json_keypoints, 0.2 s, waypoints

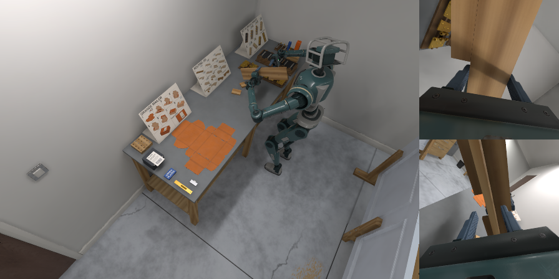R 418 -104 261, -8 99 -6, 41 9 91, 50. L 461 4 262, 8 -100 -2, 42 2 91, 76. Base. Camera -133 1592 1614, 32 -46 -82, -81 -59 1
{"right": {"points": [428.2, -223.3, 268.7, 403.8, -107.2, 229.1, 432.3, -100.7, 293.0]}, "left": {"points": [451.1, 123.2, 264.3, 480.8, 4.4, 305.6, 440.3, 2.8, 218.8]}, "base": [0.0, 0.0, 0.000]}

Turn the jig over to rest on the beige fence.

{"right": {"points": [431.1, -276.7, 286.9, 401.1, -169.6, 224.7, 433.1, -150.1, 301.7]}, "left": {"points": [457.2, 135.3, 273.6, 485.7, 12.8, 294.5, 446.8, 20.8, 218.5]}, "base": [0.0, 0.2, 0.000]}
